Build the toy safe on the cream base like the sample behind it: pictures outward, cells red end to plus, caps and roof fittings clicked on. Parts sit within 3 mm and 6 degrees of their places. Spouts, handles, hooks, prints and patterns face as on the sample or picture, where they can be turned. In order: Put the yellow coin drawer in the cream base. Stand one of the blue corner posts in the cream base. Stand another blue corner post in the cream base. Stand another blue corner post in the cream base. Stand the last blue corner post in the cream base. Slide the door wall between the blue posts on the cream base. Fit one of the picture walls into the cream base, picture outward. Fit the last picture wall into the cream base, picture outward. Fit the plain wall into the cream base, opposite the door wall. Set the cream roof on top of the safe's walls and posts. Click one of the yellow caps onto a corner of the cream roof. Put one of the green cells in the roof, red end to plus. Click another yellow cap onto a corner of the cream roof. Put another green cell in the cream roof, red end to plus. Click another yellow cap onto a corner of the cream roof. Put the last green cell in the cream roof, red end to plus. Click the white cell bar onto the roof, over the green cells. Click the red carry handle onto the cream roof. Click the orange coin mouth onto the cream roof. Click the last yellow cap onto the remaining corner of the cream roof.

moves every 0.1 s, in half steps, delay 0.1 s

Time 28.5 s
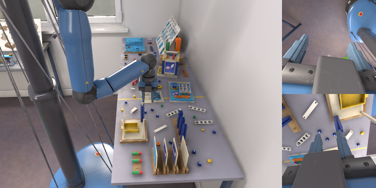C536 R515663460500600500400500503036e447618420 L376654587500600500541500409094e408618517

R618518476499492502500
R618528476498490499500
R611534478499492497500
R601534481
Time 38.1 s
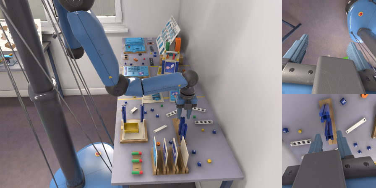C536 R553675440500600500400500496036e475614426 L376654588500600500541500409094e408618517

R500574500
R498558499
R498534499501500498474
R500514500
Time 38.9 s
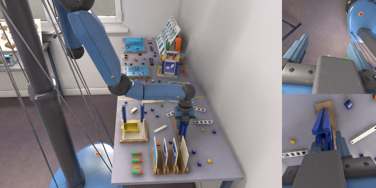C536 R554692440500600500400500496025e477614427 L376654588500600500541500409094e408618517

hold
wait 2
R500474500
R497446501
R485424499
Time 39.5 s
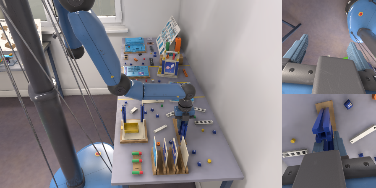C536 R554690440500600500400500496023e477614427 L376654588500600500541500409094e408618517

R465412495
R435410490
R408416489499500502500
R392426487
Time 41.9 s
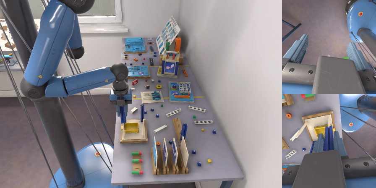C536 R478662430500600500400500496023e401602407 L376654587500600500541500409094e408618517

R500570500
R500582500
R500586500
R500572500
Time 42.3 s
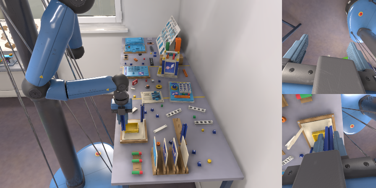C536 R478675430500600500400500496023e403603407 L376654588500600500541500409094e408618517

R500554500
R500536500
R500520500502500501513
R500508500
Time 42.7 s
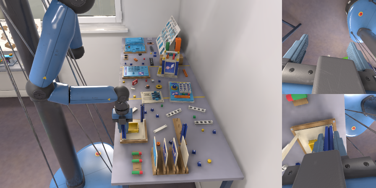C536 R478689430500600500400500496023e405605409 L376654587500600500541500409094e408618517

R500504500
hold
hold
hold
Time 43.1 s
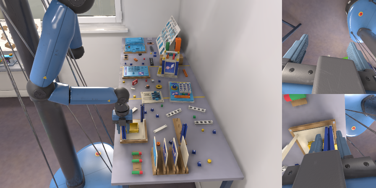C536 R478690430499600500400500496036e405605409 L376654588500600500541500409094e408618517

hold
hold
hold
hold
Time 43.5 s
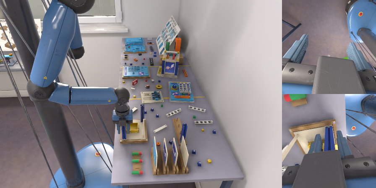C536 R478690430499600501400499496036e406605409 L376654587500600500541500409094e408618517

hold
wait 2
R500474500
R500444500
R500420500
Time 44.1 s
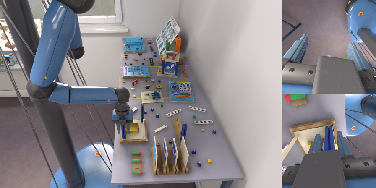C536 R478688430500600501400500496036e405604409 L376654587500600500541500409094e408618517

R500408500
R504420501500502500500
R515440501500506500500
R551454500500508500500
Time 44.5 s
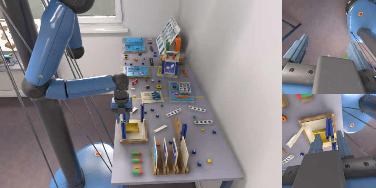C536 R478670431500600501400500497036e402602408 L376654588500600500541500409094e408618517

R590462500498510499500
R616480499
R629502498499498502500
R634514495499494502500
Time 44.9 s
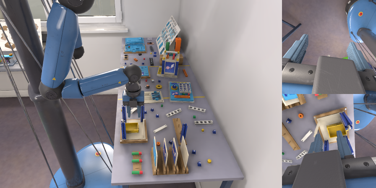C536 R499662430500600500400500502036e425614418 L376654588500600500541500409094e408618517

R633520495500494500500
R631524494501494498500
R628526491501494498500
R626528490
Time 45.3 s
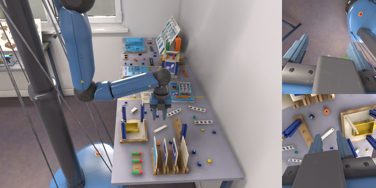C536 R525666429499600500400499498036e446618422 L376654588500600500541500409094e408618517

R619528492
R594524495498498499500
R563518496
R529510498
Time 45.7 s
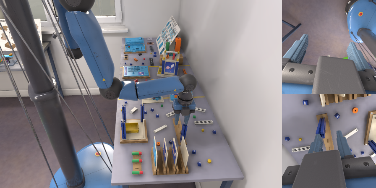C536 R550672428499600500400499496036e471615423 L376654588500600500541500409094e408618517

R504502500
hold
hold
R500526500
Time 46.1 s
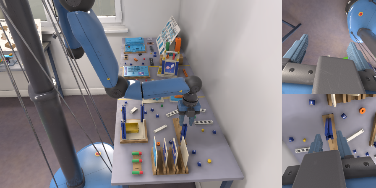C536 R554673427500600500400500496036e474615423 L376654587500600500541500409094e408618517

R502554501
R502572501
R502574501
R500556500
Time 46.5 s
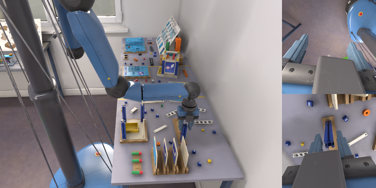C536 R554683427499600500400499496036e475614423 L376654588500600500541500409094e408618517

R498532499501500498474
R498514499
R500506500
R500502500
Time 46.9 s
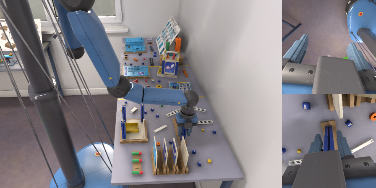C536 R554692427500600500400500496036e477614423 L376654588500600500541500409094e408618517

hold
hold
hold
hold
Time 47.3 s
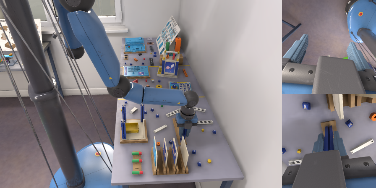C536 R554692427500600500400500496023e477614423 L376654588500600500541500409094e408618517

hold
R500478500
R498454499
R491432501
R480420501
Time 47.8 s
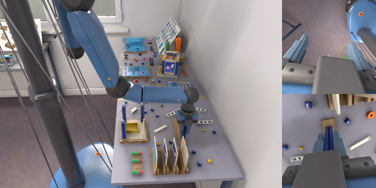C536 R554686427500600500400500496023e475614423 L376654588500600500541500409094e408618517

R456416504
R427418506
R407424508
R401432507
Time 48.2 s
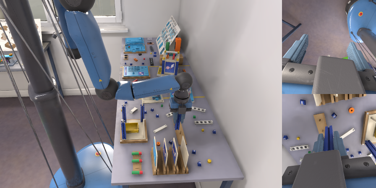C536 R539665429501600500400501496023e460617423 L376654588500600500541500409094e408618517

R397442508
R392450508
R391464510
R398478510
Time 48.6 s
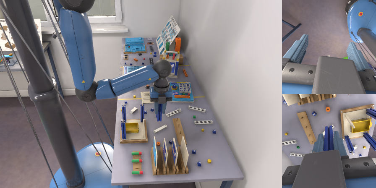C536 R516654430501600500400501496023e439617421 L376654588500600500541500409094e408618517

R421494506
R447506504
R473506503
hold
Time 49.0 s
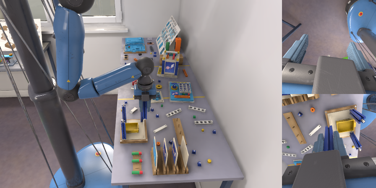C536 R503654431500600500400500496023e428615418 L376654587500600500541500409094e408618517

hold
hold
R500512500
R497522501
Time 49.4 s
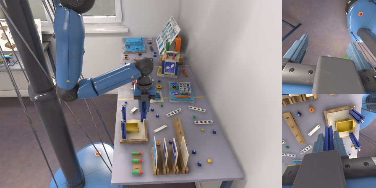C536 R504654432500600500400500496023e427615418 L376654588500600500541500409094e408618517

R497524501
R500524500
R500526500
R500532500
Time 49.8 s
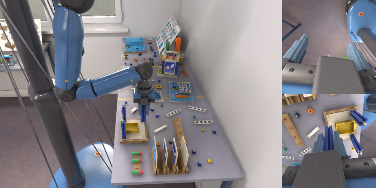C536 R503660432500600500400500496023e426614418 L376654587500600500541500409094e408618517

R500548500
R500568500
R500584500
R500588500
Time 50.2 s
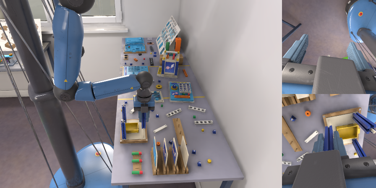C536 R503673432500600500400500496023e425614417 L376654587500600500541500409094e408618517

R500574500
R500554500
R500534500
R500520500500500500513
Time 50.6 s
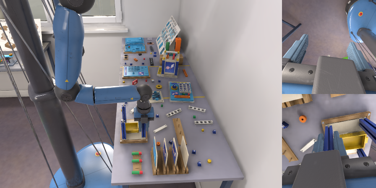C536 R503688432500600500400500496023e426614418 L376654587500600500541500409094e408618517

R500510500
hold
hold
hold
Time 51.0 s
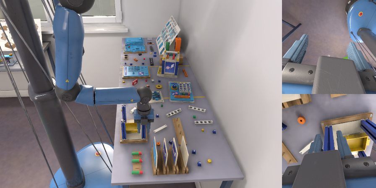C536 R503690432500600500400500496036e426614418 L376654588500600500541500409094e408618517

R500500500
hold
hold
R500476500
R500450500
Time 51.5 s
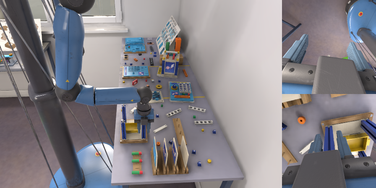C536 R503689432500600500400500496036e426614418 L376654588500600500541500409094e408618517

R500426500
R500412500500500500490
R501422498500502500500
R505442493500506500500
